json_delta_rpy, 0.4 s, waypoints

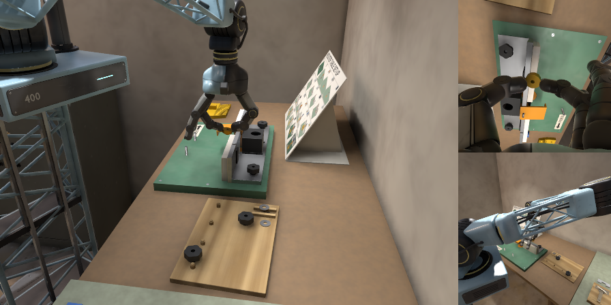R 474 265 153, 0 0 -100, -90 -44 0, 19, tips 0 -24 158, 30 96 176, 0 18 160, -30 96 176. Base. Camera 943 -490 518, -47 77 -44, 86 52 -1

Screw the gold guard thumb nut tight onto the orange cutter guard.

{"arm": {"position": {"x": -29.8, "y": 97.4, "z": -1.7}, "rotation": {"roll": 0.5, "pitch": 0.2, "yaw": 4.0}, "grip": 0.03, "thumb": {"thumb_x": 0.0, "thumb_y": 3.5, "thumb_z": -2.0}, "index": {"index_x": 0.0, "index_y": 6.6, "index_z": -3.3}, "middle": {"middle_x": 0.0, "middle_y": -3.0, "middle_z": -1.0}, "ring": {"ring_x": 0.0, "ring_y": 7.2, "ring_z": -3.8}}}
